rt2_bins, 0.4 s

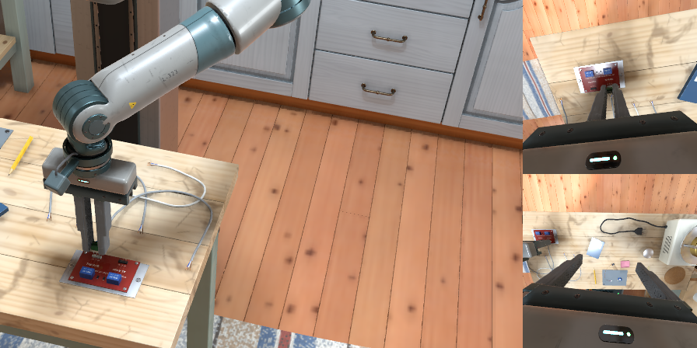R 690 39 284, 0 0 -100, 0 -100 0, 128. L 660 348 41, 0 0 -100, 13 -99 0, 14. Camera 1457 838 996, -73 -21 -65, -34 94 7

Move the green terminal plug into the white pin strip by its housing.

0 128 128 128 128 128 128 0 128 128 126 128 128 128 255
